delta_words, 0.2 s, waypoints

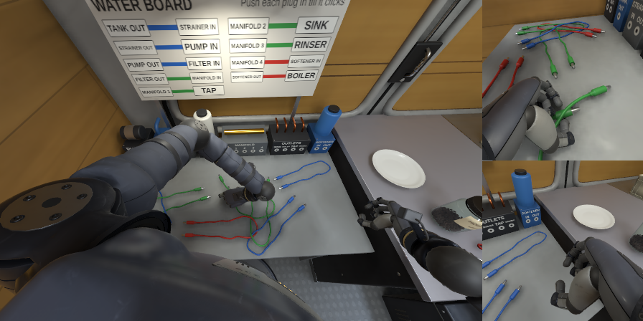R 373 497 161, -35 86 36, 72 0 69, 14, tips 17 26 107, 17 67 107, 6 44 74, -10 40 66, -22 39 60. L -50 696 317, -17 87 47, 94 0 34, 13, tips 17 -27 106, 18 -67 108, 7 -43 75, -10 -40 66, -21 -39 59. Base. Head 25 54. Camera 701, 0 81 58, 100 0 0

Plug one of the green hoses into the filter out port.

R right 0 tipaway 0 close 1t500499500i500500500m500500500r500500500l501500500 L down 3 tipaway 0 close 8t500495500i501507500m500500500r500500500l501500500 B500500500 E499500
